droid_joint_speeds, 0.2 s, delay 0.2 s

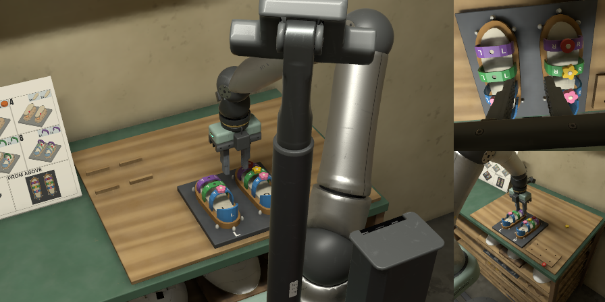R joints 50 32 58 119 143 -50 29, 469 -27 120, 0 -1 -100, 0 -100 1, 38. Torso joints 542. Base. Camera -688 532 1141, 72 -33 -61, -42 -91 -1

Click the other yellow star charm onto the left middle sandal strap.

[0.03, 0.44, -0.21, -0.74, -0.14, -0.30, -0.49, 0.65, 0.000, 0.000, 0.000, 0.00]
